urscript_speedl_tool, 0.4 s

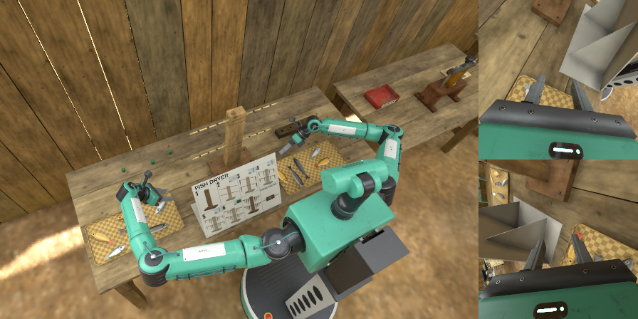R 328 1345 940, -63 70 -34, 36 65 67, 48. L -228 1329 656, 63 70 34, 64 -22 -74, 48. Base. Camera 1481, 6 84 54, 100 -8 0

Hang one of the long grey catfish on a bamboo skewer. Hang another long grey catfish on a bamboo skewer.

speedl(in_tool([-0.093, 0.013, 0.015, -0.50, -0.20, 0.30]), a=5) # right
rq_move(179) # right
speedl(in_tool([-0.102, 0.017, -0.005, 0.15, -0.50, 0.27]), a=5) # left
rq_move(144) # left
set_base([0.000, 0.000, 0.000])
